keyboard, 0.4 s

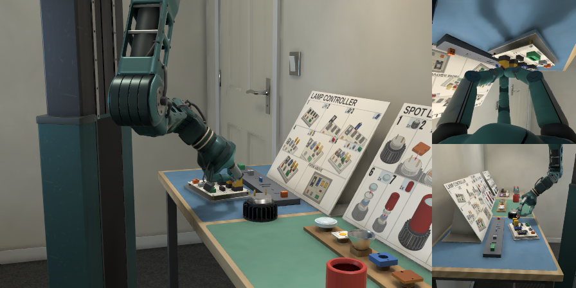R 33 305 1300, 32 64 70, -73 -31 61, 1, tips 0 -9 151, 8 5 150, -7 4 150. Base. Camera 378, 0 17 99, 100 1 0

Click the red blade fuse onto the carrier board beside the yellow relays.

> a3 w2 i10 e20 j13 x1
